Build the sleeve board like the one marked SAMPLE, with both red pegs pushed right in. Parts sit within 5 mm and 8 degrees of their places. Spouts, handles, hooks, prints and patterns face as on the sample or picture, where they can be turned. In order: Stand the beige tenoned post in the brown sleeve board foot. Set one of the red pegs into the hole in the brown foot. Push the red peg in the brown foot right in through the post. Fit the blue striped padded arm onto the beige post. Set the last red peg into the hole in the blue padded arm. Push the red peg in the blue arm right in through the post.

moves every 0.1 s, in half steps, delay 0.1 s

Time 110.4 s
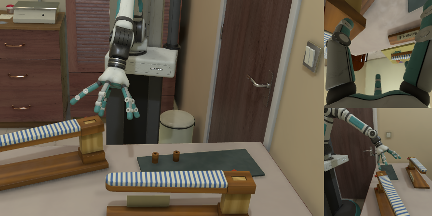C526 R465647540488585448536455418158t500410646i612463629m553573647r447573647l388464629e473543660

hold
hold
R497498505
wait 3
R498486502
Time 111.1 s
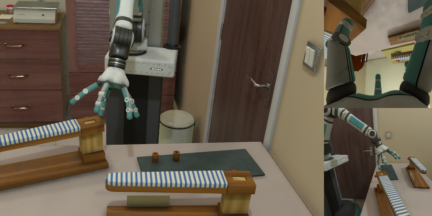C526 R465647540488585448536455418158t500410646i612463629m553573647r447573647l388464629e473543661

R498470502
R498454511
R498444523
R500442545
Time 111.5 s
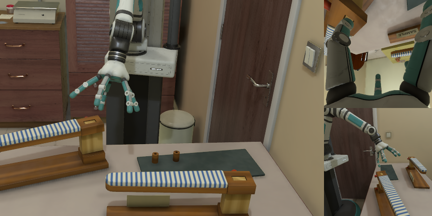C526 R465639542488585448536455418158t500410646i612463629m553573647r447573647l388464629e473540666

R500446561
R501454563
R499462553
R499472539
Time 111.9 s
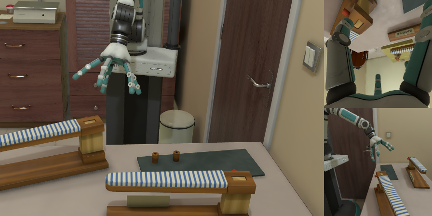C526 R466629554488584448536455418158t500410646i612463629m553573647r447573647l388464629e473535680

R498482527
R498490514
hold
hold
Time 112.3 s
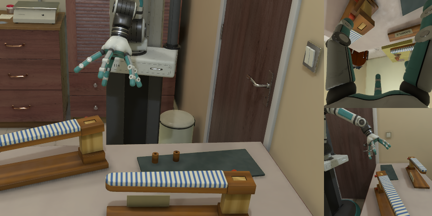C526 R466626558488585448536455418158t500410646i612463629m553573647r447573647l388464629e473534684

hold
hold
hold
hold
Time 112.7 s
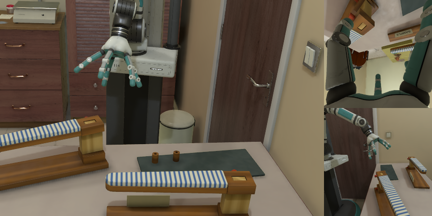C526 R466626558488585448536455418158t500410646i612463629m553573647r447573647l388464629e473534684

hold
hold
hold
hold
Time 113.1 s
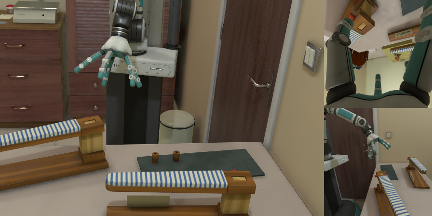C526 R466626558488585448536455418158t500410646i612463629m553573647r447573647l388464629e473534684

done
